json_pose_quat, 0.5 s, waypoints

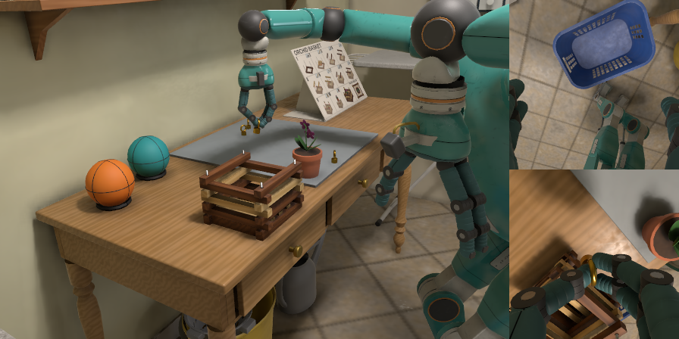R 566 -156 181, -1 -1 -100, -93 -37 1, 0, tips 0 -6 144, 12 6 146, -12 6 146. L 310 424 219, 0 0 -100, 56 -83 0, 126, tips 0 75 145, 12 -74 147, -12 -74 147. Base. Camera 477 954 514, 9 -92 -39, -100 -7 -5
{"right": {"position": [0.566, -0.156, 0.181], "rotation": [0.007, 0.826, -0.563, 0.002], "gripper": 0.000, "thumb": [0.000, -0.006, 0.144], "index": [0.012, 0.006, 0.146], "middle": [-0.012, 0.006, 0.146]}, "left": {"position": [0.310, 0.424, 0.219], "rotation": [0.002, 0.956, 0.293, 0.001], "gripper": 0.126, "thumb": [0.000, 0.075, 0.145], "index": [0.012, -0.074, 0.147], "middle": [-0.012, -0.074, 0.147]}, "base": [0.000, 0.000, 0.000]}

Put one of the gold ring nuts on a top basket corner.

{"right": {"position": [0.592, -0.074, 0.172], "rotation": [0.004, 0.844, -0.537, 0.006], "thumb": [0.000, 0.012, 0.134], "index": [0.012, -0.010, 0.138], "middle": [-0.012, -0.011, 0.137]}, "left": {"rotation": [0.003, 0.956, 0.293, 0.000]}}
